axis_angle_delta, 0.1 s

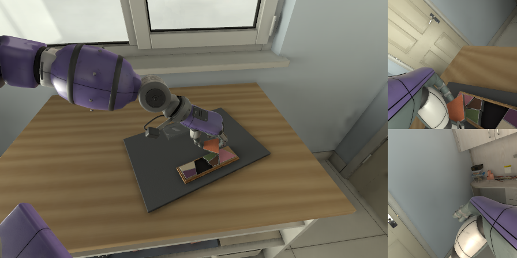R 353 -408 436, 74 -30 -60, -38 -92 0, 96, tips 15 -12 123, 21 106 124, 4 106 125, -13 107 122. L 506 216 67, 28 -4 -96, -45 88 -17, 27, tips 14 -18 124, 15 -74 125, 6 -44 67, -10 -42 59. Base. Head 35 42. Camera 182 48 452, 61 43 -67, 58 -82 0

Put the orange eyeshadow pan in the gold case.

right position: 0.0 0.0 0.0
left position: -0.9 -0.1 -0.1; rotation: 0.15 0.25 -0.96 9.2; gripper: 1.1; thumb: 0.0 -0.5 -0.1; index: 0.1 0.5 -0.1; middle: 0.0 0.0 0.0
base: 0.0 0.0 0.0
